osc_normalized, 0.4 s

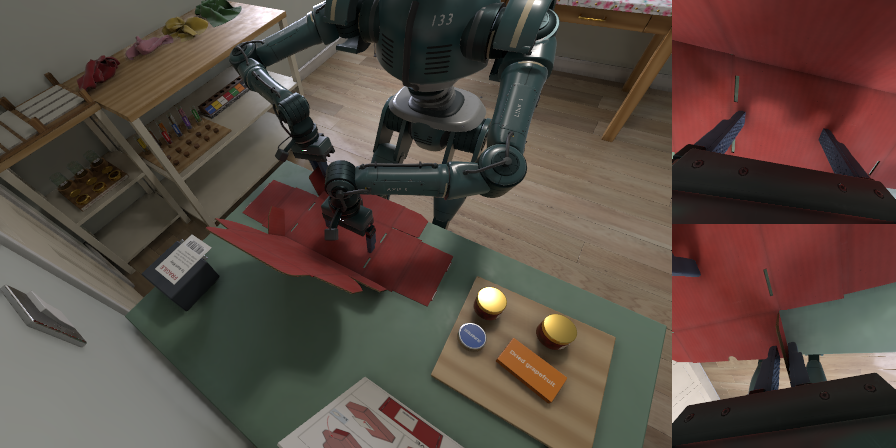R 369 -136 37, 1 25 -97, 1 -97 -25, 14. L 499 32 15, 0 0 -100, -1 -100 0, 103. Base. Camera 856 338 704, -43 -42 -80, -55 82 -14

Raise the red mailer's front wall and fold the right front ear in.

[0.000, -0.015, -0.005, 0.014, 0.002, 0.001, 0.85, 0.000, 0.000, 0.000, 0.000, 0.000, 0.000, -0.87, 0.000, 0.000, 0.000]
